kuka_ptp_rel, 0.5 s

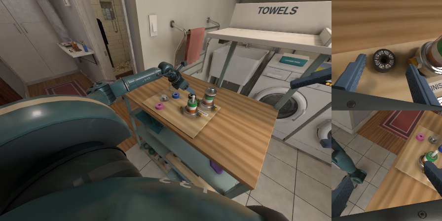R joints 78 34 -44 102 -58 90 -59, 381 -44 306, -26 74 -62, 77 55 34, 110. L joints 52 59 -46 88 -103 52 -8, 616 340 83, 66 -32 -68, -43 -90 0, 63. Torso joints 354. Base. Camera 91 56 438, 55 49 -68, 67 -74 0

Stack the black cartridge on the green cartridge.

L: PTP_REL {A1 -0.97, A2 -6.58, A3 -1.93, A4 -8.24, A5 -2.15, A6 -4.11, A7 -3.73}
